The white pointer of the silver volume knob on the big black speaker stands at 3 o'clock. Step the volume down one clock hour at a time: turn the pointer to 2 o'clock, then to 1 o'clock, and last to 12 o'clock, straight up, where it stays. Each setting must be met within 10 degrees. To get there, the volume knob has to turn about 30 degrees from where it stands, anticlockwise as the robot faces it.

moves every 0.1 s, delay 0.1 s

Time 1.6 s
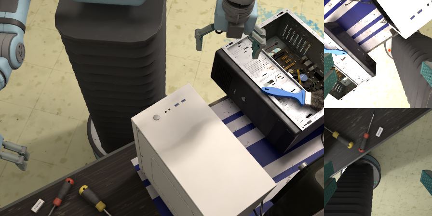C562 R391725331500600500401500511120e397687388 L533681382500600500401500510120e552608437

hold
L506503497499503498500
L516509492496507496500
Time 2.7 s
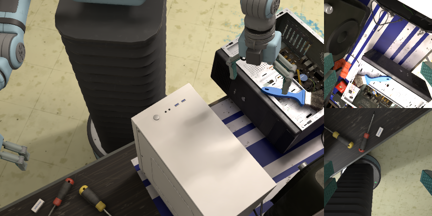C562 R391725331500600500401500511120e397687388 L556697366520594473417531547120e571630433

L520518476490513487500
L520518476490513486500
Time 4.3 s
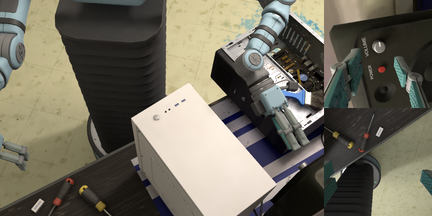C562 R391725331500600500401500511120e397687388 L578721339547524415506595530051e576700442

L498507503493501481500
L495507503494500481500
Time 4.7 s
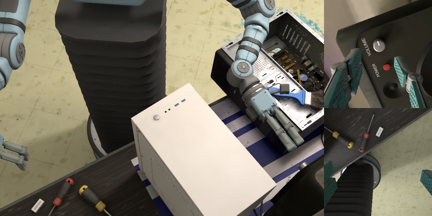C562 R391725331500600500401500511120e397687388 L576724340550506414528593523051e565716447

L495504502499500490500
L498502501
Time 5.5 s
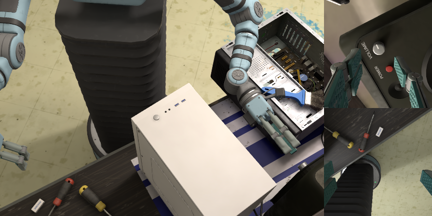C562 R391725331500600500401500511120e397687388 L578726334551499414537591521051e559722444

L511502477
L509501483
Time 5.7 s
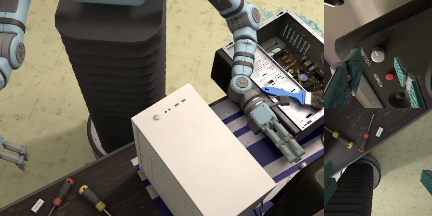C562 R391725331500600500401500511120e397687388 L580726330551499414537591521051e558723439

L506500490
L503499496
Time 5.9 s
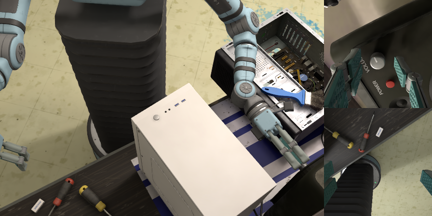C562 R391725331500600500401500511120e397687388 L581726327550499414537591521051e557723437

hold
hold
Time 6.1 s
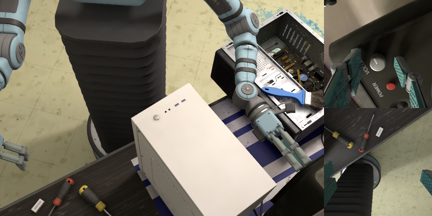C562 R391725331500600500401500511120e397687388 L581726327550499414537591521051e557723437

L499500500500500500460
L500500500500500500460
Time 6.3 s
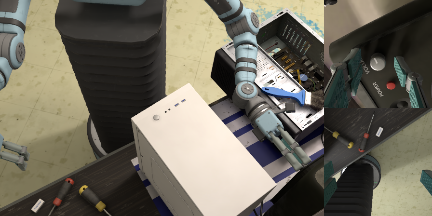C562 R391725331500600500401500511120e397687388 L581726327550500414537591521048e557723437

L500500500500500500460
L500500500500500500466
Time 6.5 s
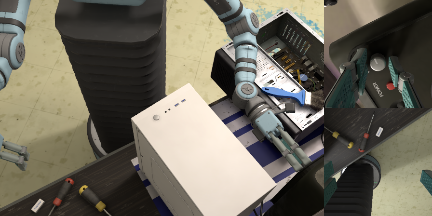C562 R391725331500600500401500511120e397687388 L581726327550500414537591521022e557723437

hold
hold
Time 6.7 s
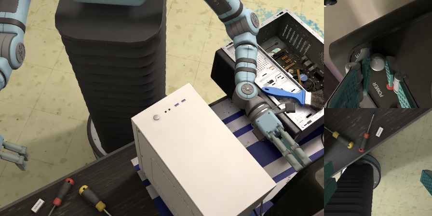C562 R391725331500600500401500511120e397687388 L581726327550500414537591521022e557723437

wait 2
L500500500496500506500
L500500500492500513500
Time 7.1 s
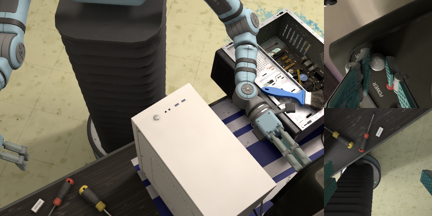C562 R391725331500600500401500511120e397687388 L581726327550500414536591520022e557723437

L500500500488500520500
L500500500486500524500
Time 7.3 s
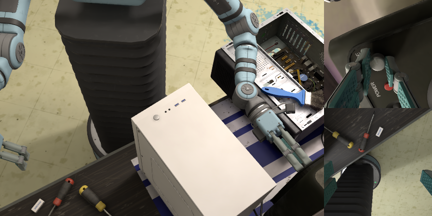C562 R391725331500600500401500511120e397687388 L581726327550499414520597511022e557723437

L500500500487500523500
L500500500490500518500
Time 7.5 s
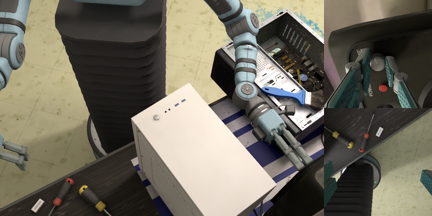C562 R391725331500600500401500511120e397687388 L581726327550499414506600502022e557723437

L500500500495500509500
hold
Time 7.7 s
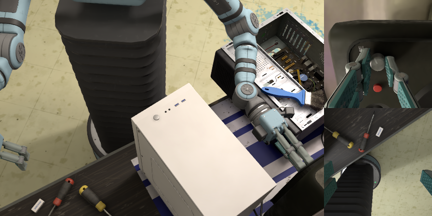C562 R391725331500600500401500511120e397687388 L581726327550499414495600496022e557723437

hold
hold
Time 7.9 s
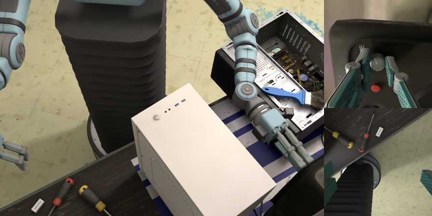C562 R391725331500600500401500511120e397687388 L581726327550499414494600496022e557723437

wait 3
L500500500497500507500
L500500500492500515500
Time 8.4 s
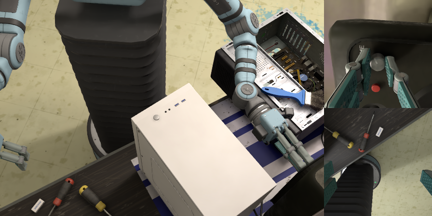C562 R391725331500600500401500511120e397687388 L581726327550499414493600495022e557723437

L500500500488500522500
L500500500486500525500
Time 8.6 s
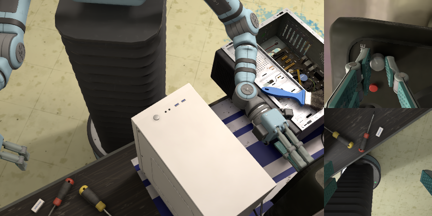C562 R391725331500600500401500511120e397687388 L581726327550499414480597487022e557723437

L500499500487500523500
L500499500491500518500
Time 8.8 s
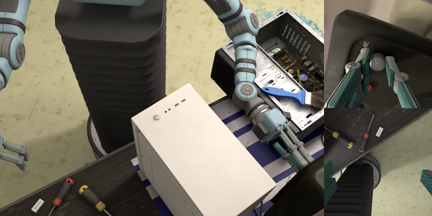C562 R391725331500600500401500511120e397687388 L581726327551499414463590477022e556723437

L500499500496500510500
L500499500499500504500
